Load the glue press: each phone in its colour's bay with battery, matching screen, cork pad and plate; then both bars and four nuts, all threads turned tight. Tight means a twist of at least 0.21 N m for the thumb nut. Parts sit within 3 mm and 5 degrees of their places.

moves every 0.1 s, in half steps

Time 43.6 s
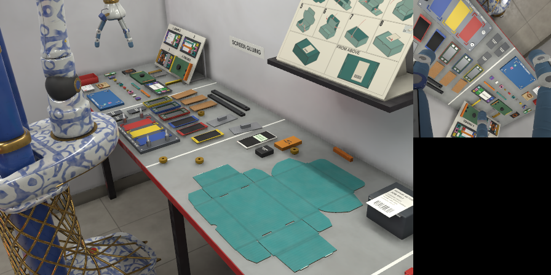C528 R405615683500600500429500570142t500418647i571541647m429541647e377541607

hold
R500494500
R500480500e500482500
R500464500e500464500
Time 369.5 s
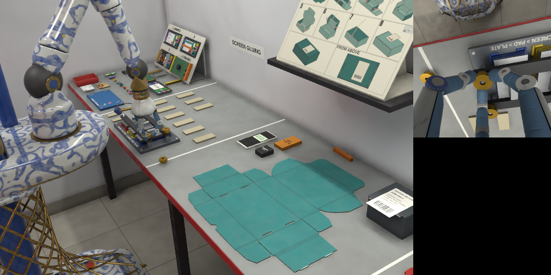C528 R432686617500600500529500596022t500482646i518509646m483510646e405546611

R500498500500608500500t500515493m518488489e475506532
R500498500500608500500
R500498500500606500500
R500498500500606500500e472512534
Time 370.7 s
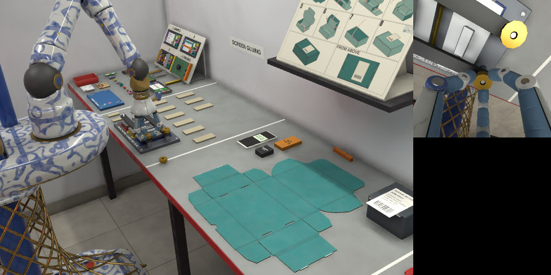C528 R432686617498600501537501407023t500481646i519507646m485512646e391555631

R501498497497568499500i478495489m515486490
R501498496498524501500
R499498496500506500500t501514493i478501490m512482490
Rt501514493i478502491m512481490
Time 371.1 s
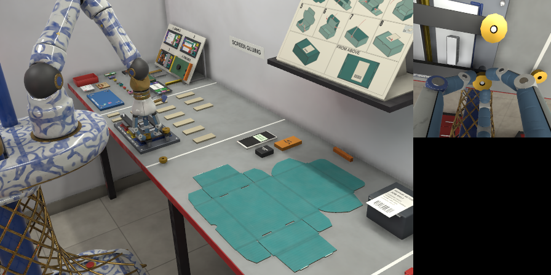C528 R432686617499600500517501401022t500482646i518505645m485514646e389557632

Rt501514493i478503491m511481490
R499498496500504500500t501514493m511480490
R499498496500538500500t501514493i478504491m511479490e491508510
R499498496501574502500
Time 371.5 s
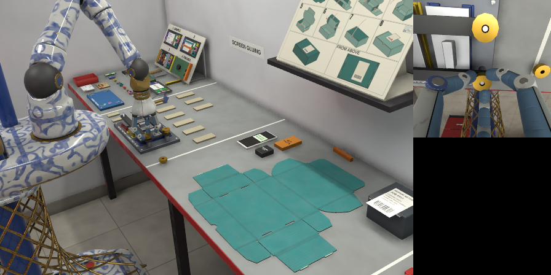C528 R432686617499600501498501400022t500482646i518505645m485514646e388557633

R497498497498558501500t501514493i477505491m511478490
R497498497498524501500
Rt501514493m510476489
hold
Rt501511495i481503493m510481492
Rt500504498i494500498m504494498
Rt500499500i501500500m500501500
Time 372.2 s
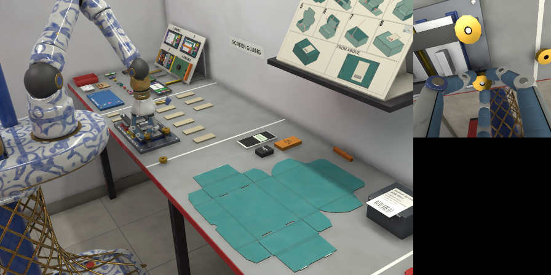C528 R433686617499600501480500402022t500482646i518504645m485514646e387559635

Rt500499500i501501500m499500500
Rt500499500i501503500m497500500
Rt500498500m497501500
R499500498t500496500i502505500m495502500
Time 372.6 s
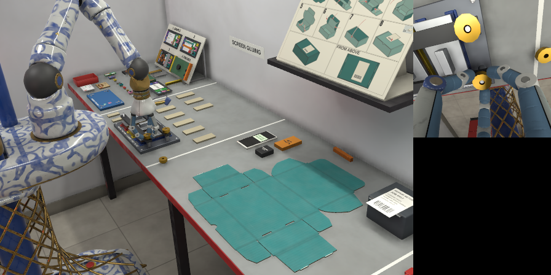C528 R432686617499600500479500402028t500479647i521505646m483515646e387558635

Rt500495499i503506500m495500500
Rt500496500i502508501m496498500
Ri501505501m497498500
R499498498t500498500i501504500m497499500
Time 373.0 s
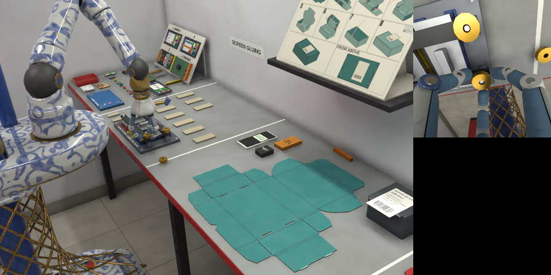C528 R432686617499600500479500402036t500474646i523512646m478514646e387558635

R505478492t500498500i501502500
R512458481500496500500
R519464470500466500500
R524478461500432500500e529478468
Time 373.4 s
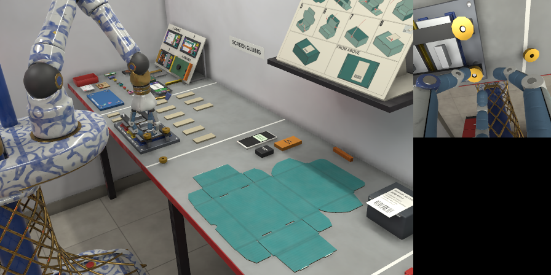C528 R434679613499600500490500401039t500472646i524514646m476514646e387554630

R523490464500414500500e535482468
R518498468500406500500e535484468
R518500472500402500500
R516500475499402498500
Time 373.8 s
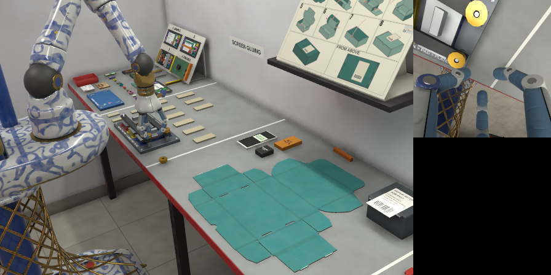C528 R439678605499600500556501417039t500472646i524514646m476514646e395550622

R515498476499402498500
R513498476498402501500
R513500478498402501500
R513502478500402500500e528490465
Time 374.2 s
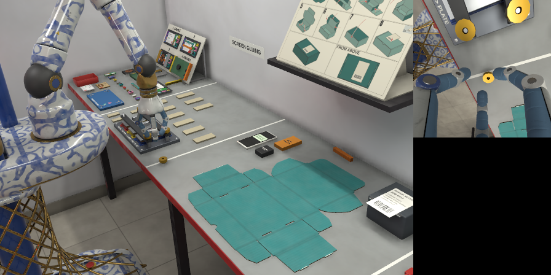C528 R442678600500600499597500478039t500472646i524514646m476514646e402546613

R515502477500402500500
R515504476500402500500
R513508476500404500500
R513514478499404498500
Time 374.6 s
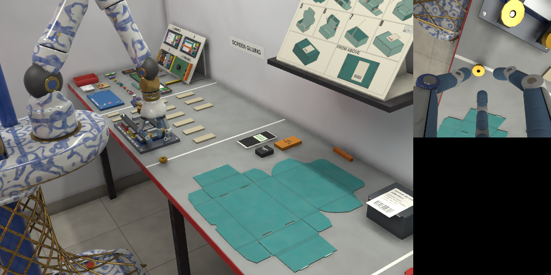C528 R445679595500600499587500550039t500472646i524514646m476514646e409544604

R514522480499402498500
R512530481500406500500
R508538487500432500500
R504542494500462500500
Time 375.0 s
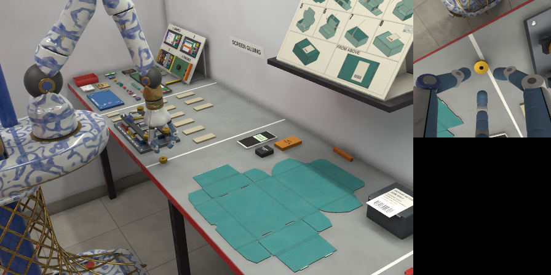C528 R448686591501600500538499592039t500472646i524514646m476514646e419547594

R499530498500484500500
hold
hold
R500500500
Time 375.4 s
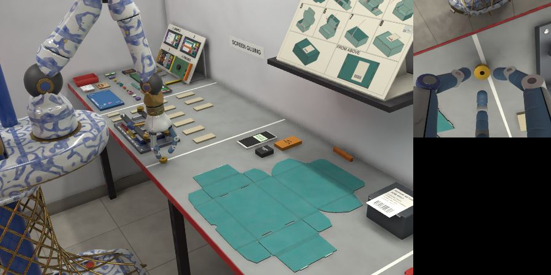C528 R448690591501600500531499595039t500472646i524514646m476514646e422550593

hold
R500514500
R499528498499500503500
R499532498
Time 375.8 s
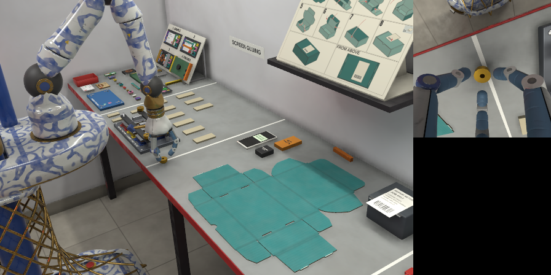C528 R448693591500600500532500595039t500472646i524514646m476514646e425552593

R498526501
R498514501
hold
hold
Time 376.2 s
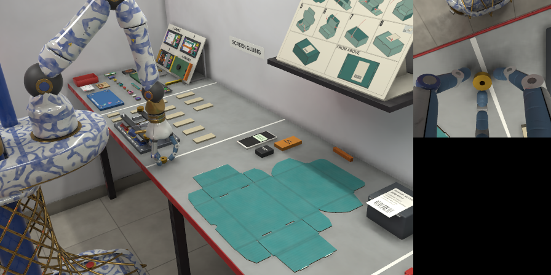C528 R447697591500600500532500595039t500472646i524514646m476514646e428555592

R500500500t500501500i499499500m502499500
Rt500507500i494496500m506496500
Rt500503500i498499500m502499500
R500500500t500504499i495497498m505497498
Rt500502500i498499500m503498500
Rt500504501i497498501
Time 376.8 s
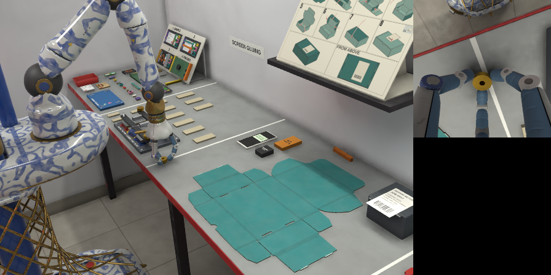C528 R448697591500600500532500595029t500477646i519511645m481511646e428555592

Rt500503501m502499501
Rt500504500i496498500m499501500
Rt500502498i497498498m504498498
Rt500505497i493496496m508495496
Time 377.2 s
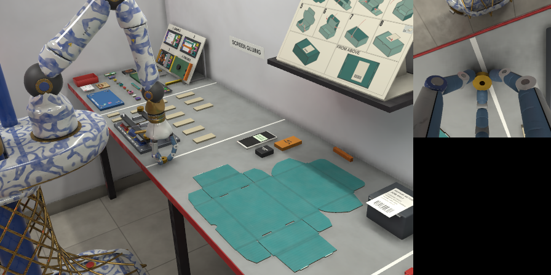C528 R447697591500600500532500595026t500480647i518511647m481511646e428555592

Rm509495496
hold
hold
R500472500
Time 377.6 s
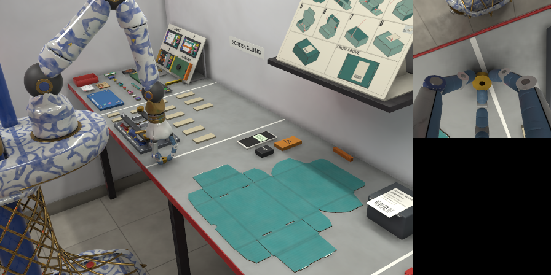C528 R448697591500600500532500595024t500480646i518510646m482510646e428555592

R499442503500496500500t500505498i493497497e449458516
R490422514500480500500e427446522
R483418530500458500500t500506497i492496496m509495496e415444518
R467440556500436500500t500507497i491496495m510494495
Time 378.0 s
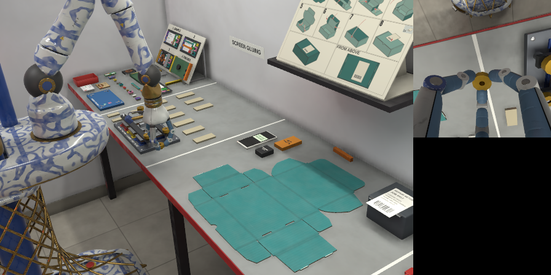C528 R446682594501600500516500599024t500480646i517510646m482510646e414544595

R454470578499418503500
R450490586498408501500i491496496
R449498584500404500500
R453500581501404502500
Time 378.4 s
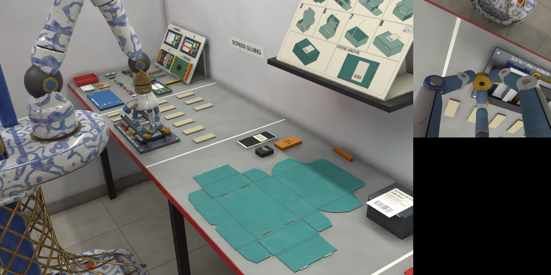C528 R435678612501600500451501587024t500480646i517510645m482510646e404541600

R455500576501404502500
R457500575500404500500
R456498573502404499500e484502525
R454498574501404502500e485504524
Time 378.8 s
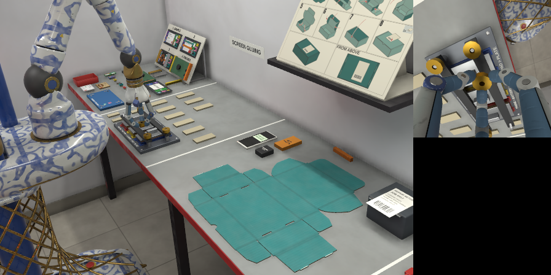C528 R425678628501600500405501531024t500480646i517510645m482510646e401541605

R456500573500404500500
R457500575502404499500
R454498578501406502500
R451498583500408500500
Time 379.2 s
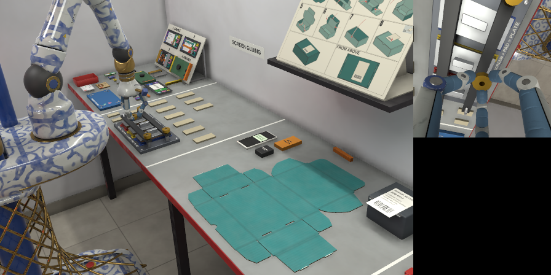C528 R415678645500600500409500458024t500480646i517510645m482510646e399543611

R448500587502410499500
R447500589503418501500e495522538
R450504586501434502500e493526541
R459510568500460500500
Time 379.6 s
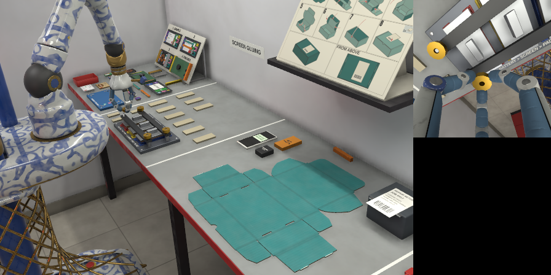C528 R404678665500600500450500413024t500480646i517510645m482510646e398548619

R472516546502484499500
R487510522
hold
hold
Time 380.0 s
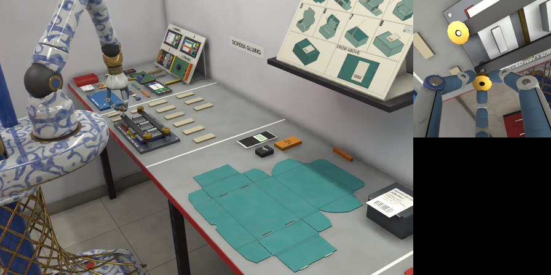C528 R400680671500600500457500410024t500480646i517510645m482510646e397551624

hold
hold
hold
R501510497
R501518497499500498500
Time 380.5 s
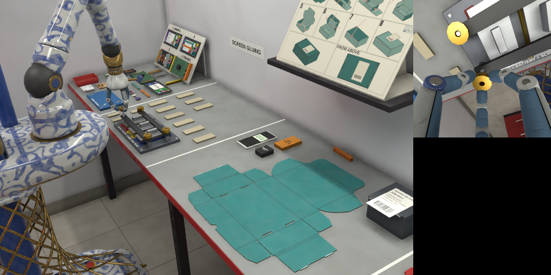C528 R400681671500600501456501410024t500480646i517510645m482510646e397552624

R502520499
R500518500
hold
hold
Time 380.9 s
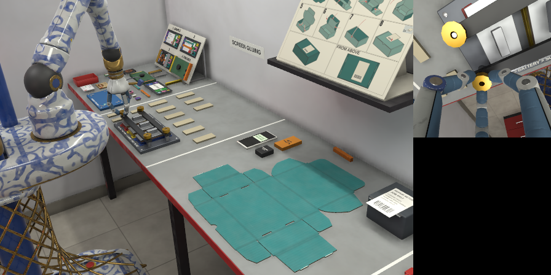C528 R400685671501600500456501410023t500480646i517510645m482510646e397554626

hold
R502500499500548500500
R502500499500594500500
R500500500502610499500
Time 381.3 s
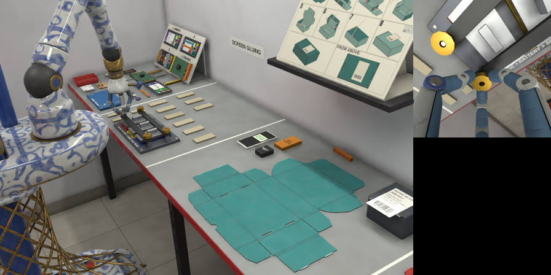C528 R400685671501600500428500430023t500480646i517509645m482510646e394553627

R500500500502610499500
R500500500500610500500e459500515
R502500499500610500500
R502500499499610498500
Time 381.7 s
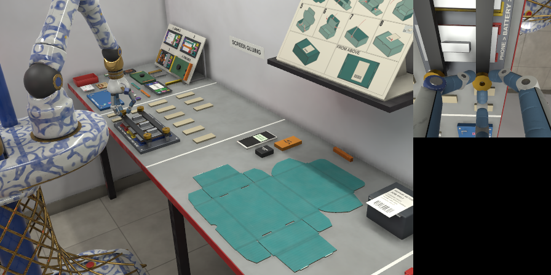C528 R400685671501600500400501497023t500481646i517510646m483510646e386553630

R502500499500608500500
R502500499500608500500
R502500499500610500500e460506514
R500500500500610500500
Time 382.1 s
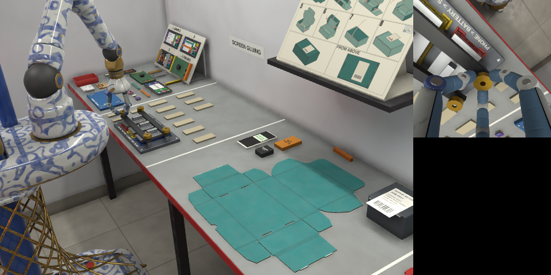C528 R400685671500600499439501579024t500481645i518510646m483511645e379554632

R500500500499608498500i489496496m510492495
R502500499499608498500
R502500499502610499500
R502500499502610499500
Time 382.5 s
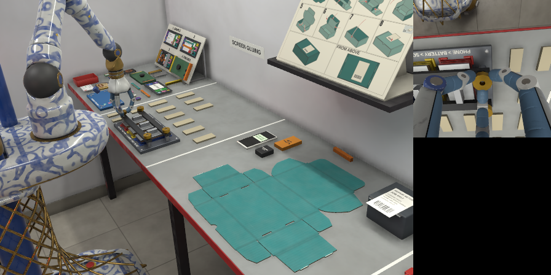C528 R400685671500600499517501599024t500480646i518509646m484510645e371556635

R502500499500610500500e460516512
R502500499500610500500
R501500497500608500500i488498496m509493496
R501500497500610500500
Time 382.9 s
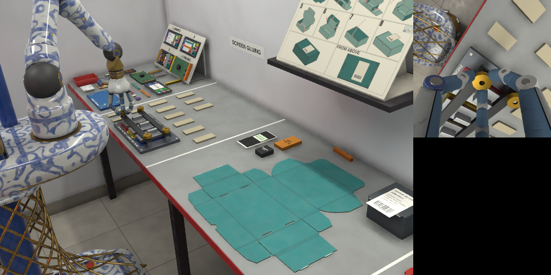C528 R400685671499600499585501553024t500480646i518509646m483510645e363559637

R501502497499610498500e459520510
R501500497499610498500
R501500497502608499500
R501502497502610499500e463522509
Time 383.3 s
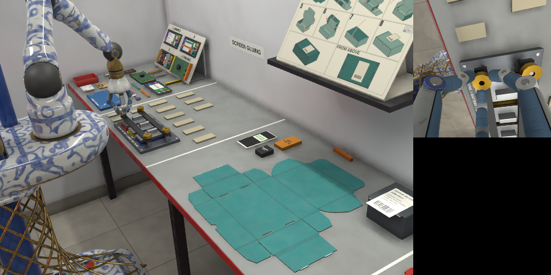C528 R400685671499600500596501473024t500480646i517509646m483509646e356563639

R501502497500610500500
R501500497500610500500
R501500497500608500500t500505498i492499497m507495496
R499502498499608498500t500502499i497500499m503498499e464530507
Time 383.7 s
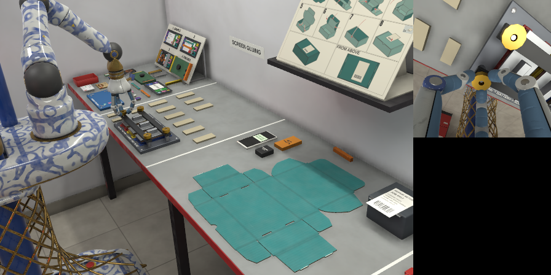C528 R401685671500600501544501410024t500479646i517509646m482509646e349567641

R499502498499602498500t500499500i501500500m500501500
R499500498500564500500t500499500i502501500m499501500
R500500500500522500500t500498500m498501500
Rt500498500i502502500m498501500
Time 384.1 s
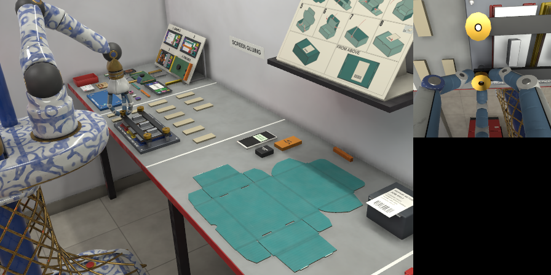C528 R401685671501600500496500400028t500478646i519510646m481511646e344571641

R500500500t500497500m497501500
Rt500498500i503502500
R499500498500490500500i502502500m498502500
R499498498500450500500t500499500i502502500e508492497
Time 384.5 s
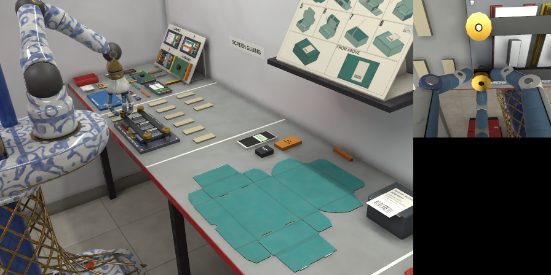C528 R400685671501600500499500400033t500475646i522512646m478512646e345571641

R502498499500408500500m499501500
R502498499498388501500
R500498500497384499500
R498500501499386498500t500499500e527478492
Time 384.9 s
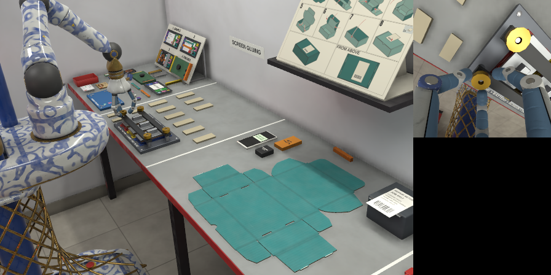C528 R401685671501600500570499429036t500474646i523513646m478513646e350566640

R500500500498386501500
R502498499498384501500
R502498499500384500500e535478492
R500500500497384499500
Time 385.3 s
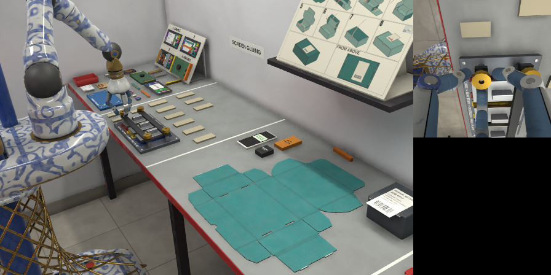C528 R401685670501600500600499508036t500473646i523513646m478513646e358561638

R498500501497384499500
R500500500498384501500
R500498500498384501500
R500498500498386501500
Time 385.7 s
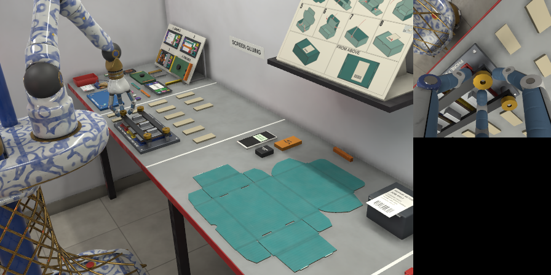C528 R400685671502600500556499583036t500473646i523513646m477513646e366557636

R500500500498386501500m500501500e536488489
R500500500500386500500
R500500500499384498500
R502498499497384499500
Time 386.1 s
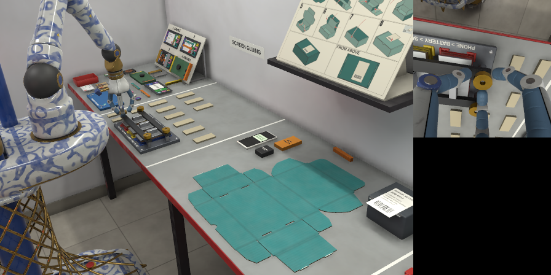C528 R400685671502600501472500596036t500473646i523513646m478513646e375554633

R500500500497384499500
R500500500498386501500e535496490
R499500498498386501500
R499500498497384499500
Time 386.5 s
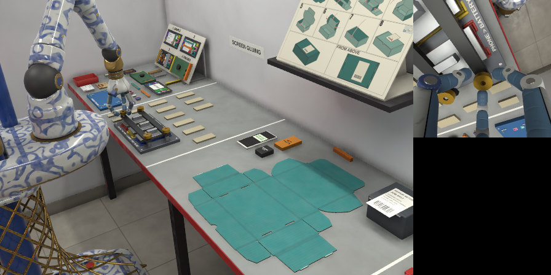C528 R400685671501600501408501539036t500473646i523513646m478514646e383553630

R500500500497384499500
R500498500498386501500
R502498499498386501500t500502500i498499500m501499500e536500489
R502500499500384500500t500504500i496498500m503497500
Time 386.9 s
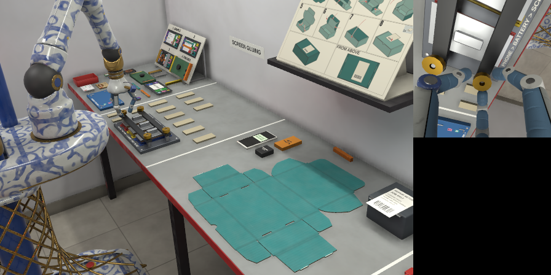C528 R401685671501600500411501454036t500474646i523513646m478514646e392553628

R500500500500392500500
R500500500500432500500t500504500i496498500m504498500
R500500500500478500500t500504500i496498500m504498500
Rt500504500m500501500
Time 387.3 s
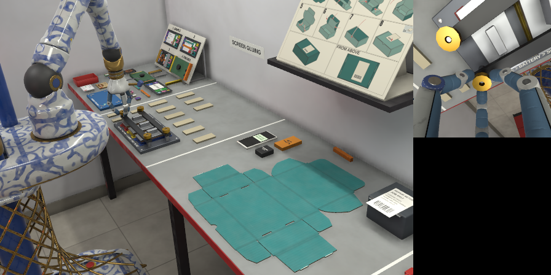C528 R400685671501600501446501416027t500478646i518510646m480511647e397554626

Rt500501500i499499500m502499500
R499500498500508500500t500503498i495497497m506497497
R499500498500550500500t500505497i493496496m509495496
R500500500500594500500
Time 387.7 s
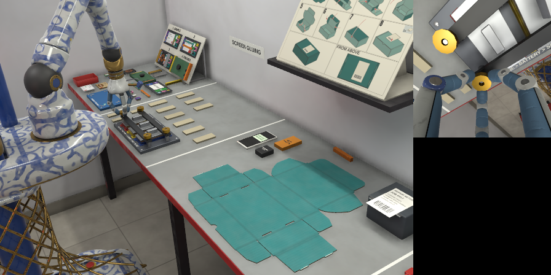C528 R400685671501600500433501426024t500480646i517508646m482511646e395553627

R500500500502612499500t500506498i492498497m508494496e456496514
R500498500502614499500t500506498i491498497m509493496
R500498500500616500500t500507498i490497496m510492495
R501500502500616500500i489497496m510491495
